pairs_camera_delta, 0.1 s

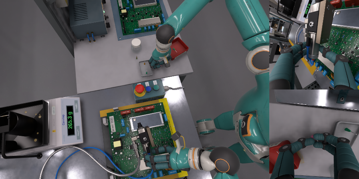R 128 -128 850, 4 36 93, -94 32 -8, 0, tips 0 -8 129, 12 7 130, -12 5 129. L 54 229 575, -79 16 59, 56 -19 80, 22, tips 0 20 145, 12 -19 146, -12 -20 146. Camera 737, -3 -35 -93

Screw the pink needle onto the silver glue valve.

R: position x=+0 y=+0 z=+0 thumb thumb_x=+0 thumb_y=+2 thumb_z=-1 index index_x=+0 index_y=-3 index_z=-1 middle middle_x=+0 middle_y=+1 middle_z=+0 | L: position x=+0 y=+0 z=-1 rotation rx=+0.2 ry=-0.2 rz=-0.4 grip=-15 thumb thumb_x=+0 thumb_y=-28 thumb_z=-14 index index_x=+0 index_y=+19 index_z=-7 middle middle_x=+0 middle_y=+24 middle_z=-11
